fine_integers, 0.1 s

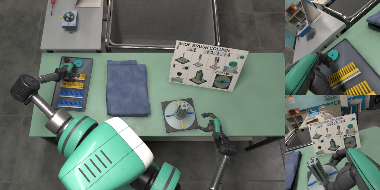R 434 -240 233, 1 75 -67, 100 0 1, 50, tips 15 14 124, 24 79 125, 6 80 125, -10 40 66, -22 39 60. L 361 595 59, 0 -2 -100, -90 -44 1, 72, tips 15 -3 124, 24 -90 126, 6 -90 125, -10 -40 66, -21 -39 60. Base. Camera -36 -137 1531, 32 17 -93, 50 -86 1
43412,-23982,23333,-17250,-17294,-7856,5001,1516,1434,12390,2384,7912,12512,627,7957,12536,-1000,3983,6631,-2163,3894,6001,36116,59478,5858,26516,-16484,146,7226,1518,-301,12441,2398,-9021,12562,585,-9032,12548,-990,-4006,6596,-2106,-3919,5968,0,0,0

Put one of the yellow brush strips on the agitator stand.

43408,-24004,23327,-17246,-17293,-7859,4989,1523,1417,12390,2380,7919,12510,612,7891,12538,-1004,3974,6625,-2141,3897,6012,36110,59705,5826,26443,-16599,143,7259,1521,-327,12443,2393,-9064,12554,582,-9048,12550,-997,-4070,6577,-2155,-3930,5907,-3,-9,3
